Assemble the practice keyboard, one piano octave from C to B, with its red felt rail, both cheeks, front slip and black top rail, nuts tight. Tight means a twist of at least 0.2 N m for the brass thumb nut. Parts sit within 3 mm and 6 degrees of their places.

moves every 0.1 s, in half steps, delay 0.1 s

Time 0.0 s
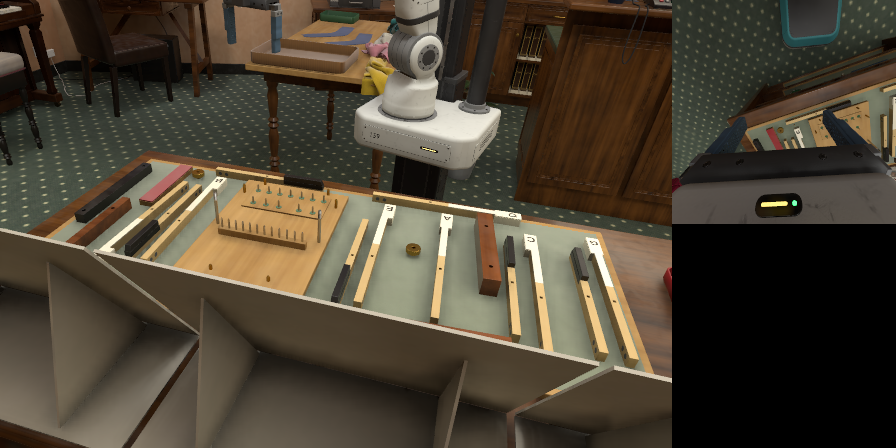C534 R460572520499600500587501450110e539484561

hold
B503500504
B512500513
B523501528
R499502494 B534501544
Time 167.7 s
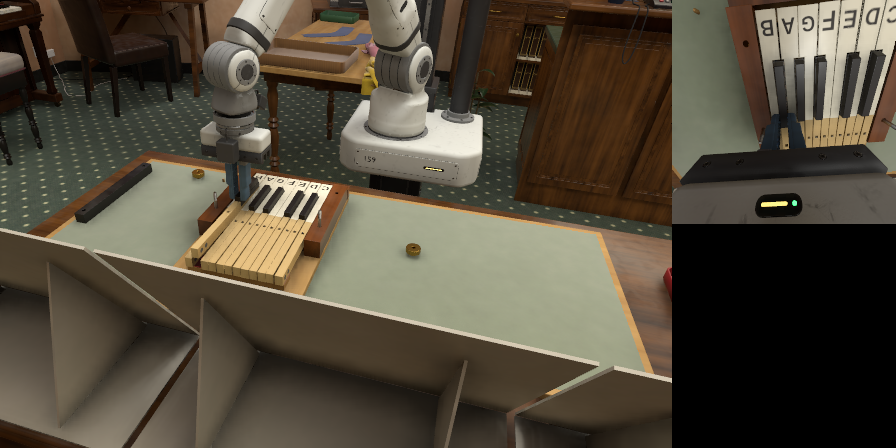C534 R463620438499600497597500475010e509501494

R500508500
R500508500502500498500
R500508500502500498500
R500510500504500499500
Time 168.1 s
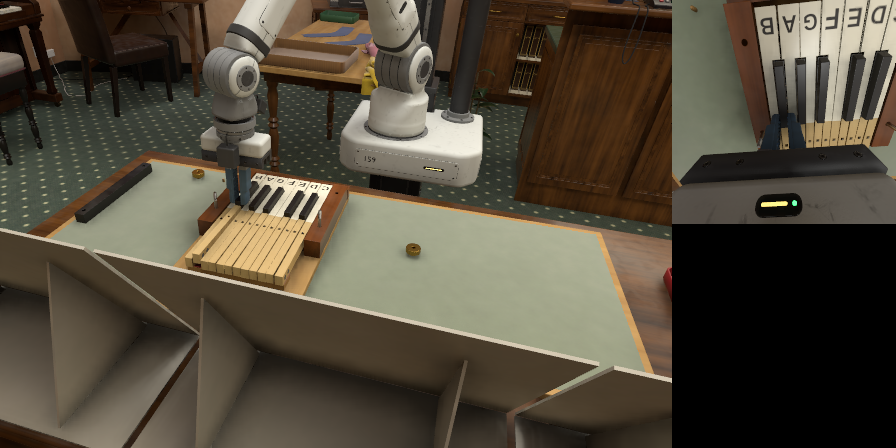C534 R463622438499600498597501476010e508502493

R500506498
hold
hold
R500500500
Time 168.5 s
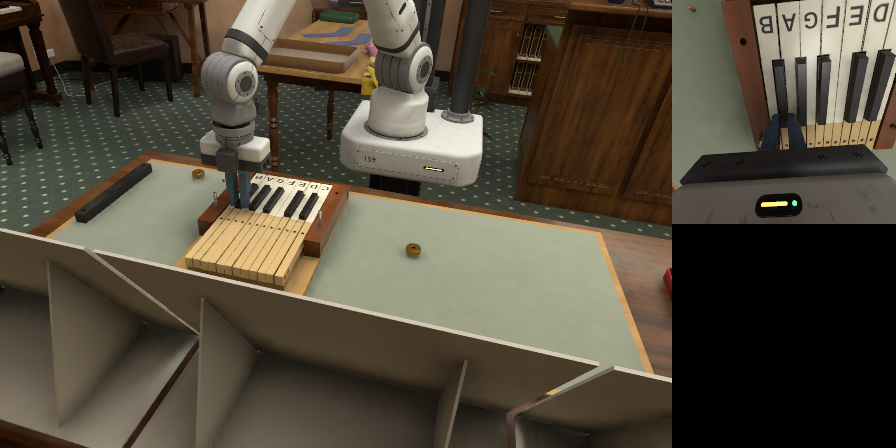C534 R463623438500600500597500476010e507503492

hold
R500500500500500500515
R500500500500500500505
hold
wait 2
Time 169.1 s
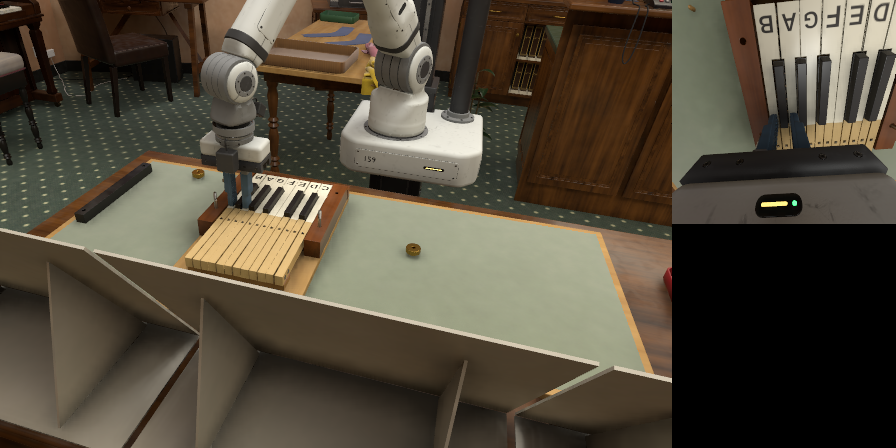C534 R463623438500600500597500476015e507503492

hold
R498480502
R489460505500500500519
R462456515
R432468527
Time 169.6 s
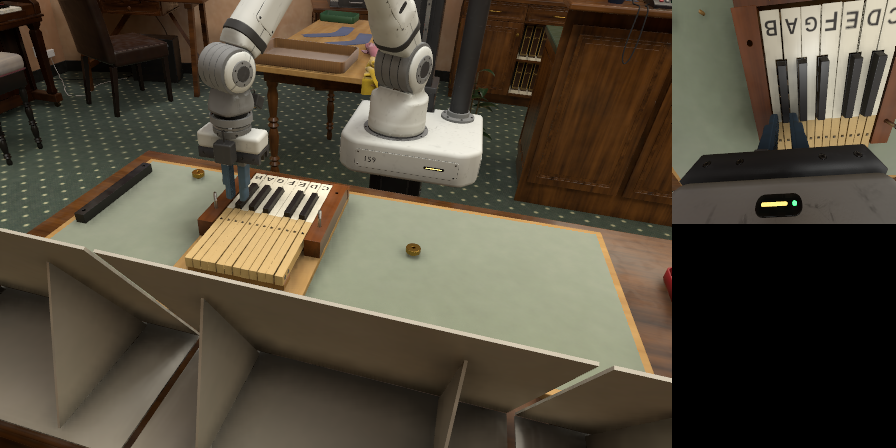C534 R461618439500600500597500476015e508501493

R407484534
R398494537
R398500537
R398500537
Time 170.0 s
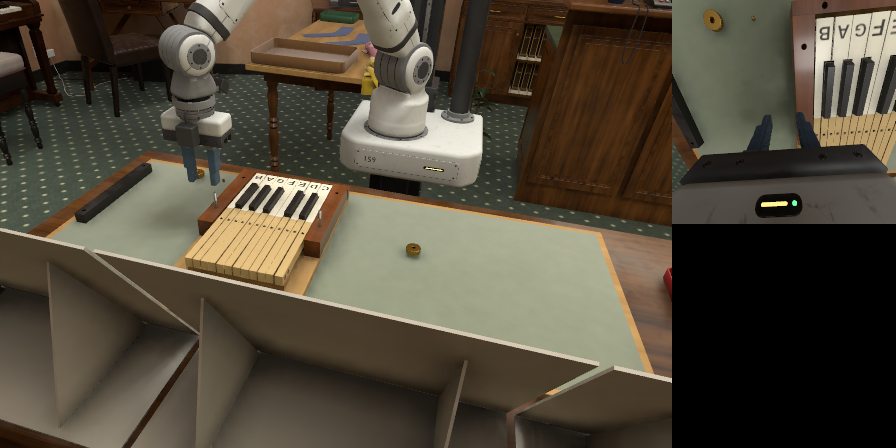C534 R443615445500600500597500476034e501503497

R398500539
R398500539
R398500539
R398500537
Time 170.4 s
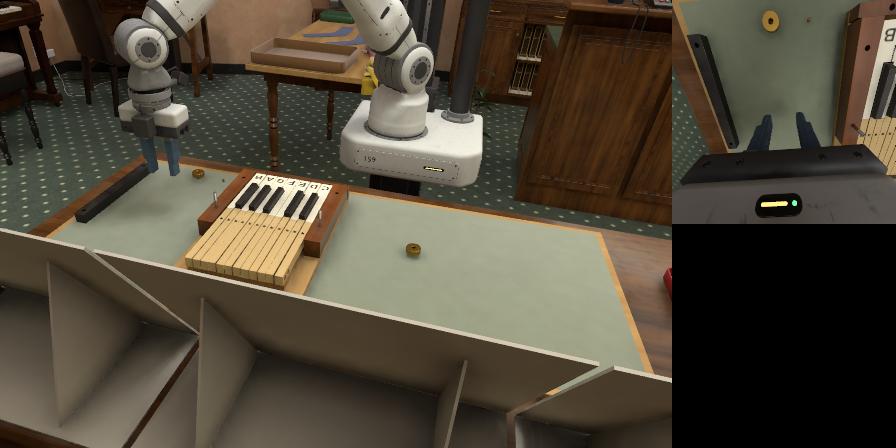C534 R422615453500600500597500476034e490509499

R398500539
R400504537498500500500
R413518533
R430534525
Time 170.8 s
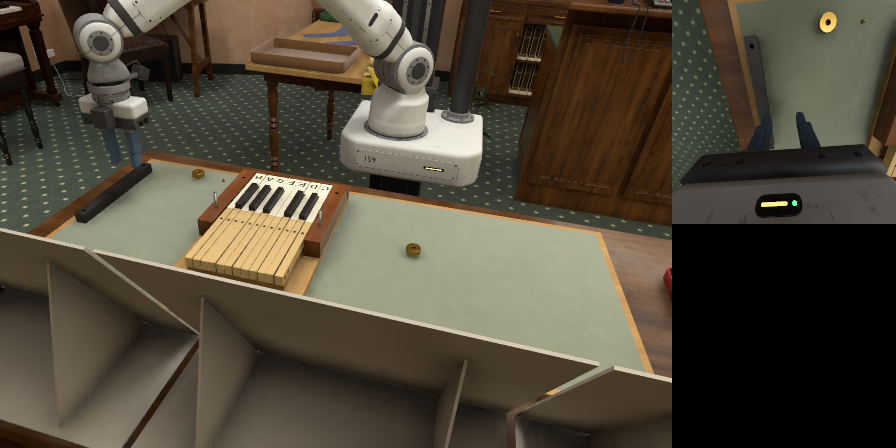C534 R404615460501600500597499476034e479519501

R460544515
R483540506
R496524501
R500508500
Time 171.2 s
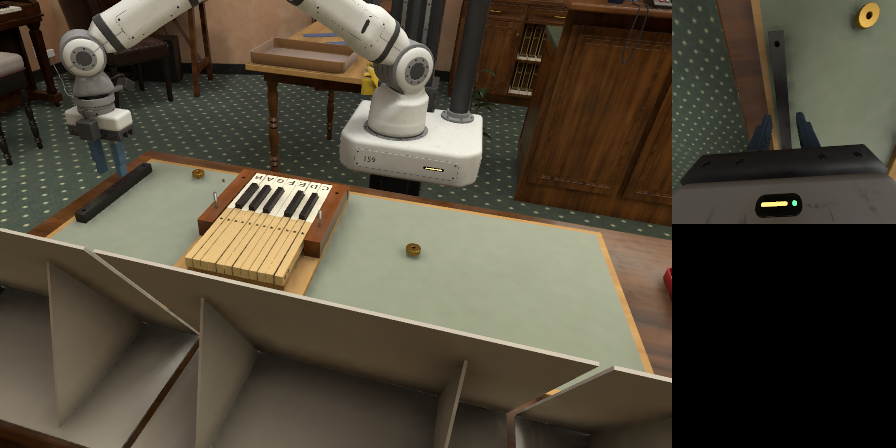C534 R395624463501600500597499476034e471527502

hold
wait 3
R500500500
hold
hold
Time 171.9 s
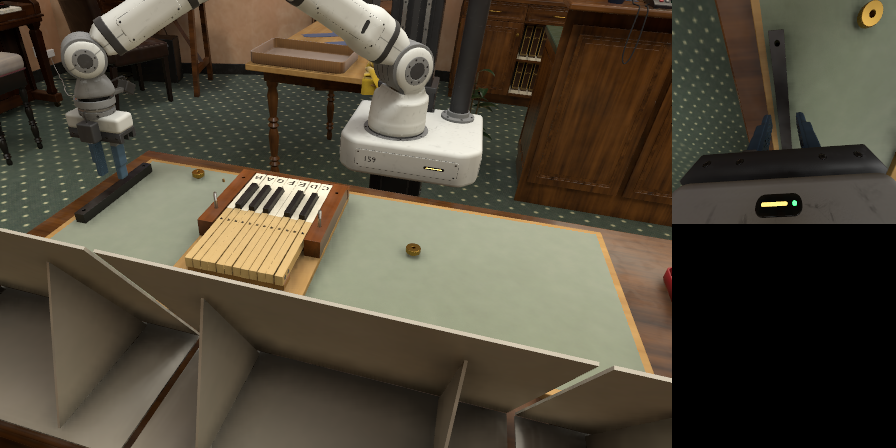C534 R395624463500600500597500476034e471528502

R500512500
R500524500
R500532500
R500530500
R500526502
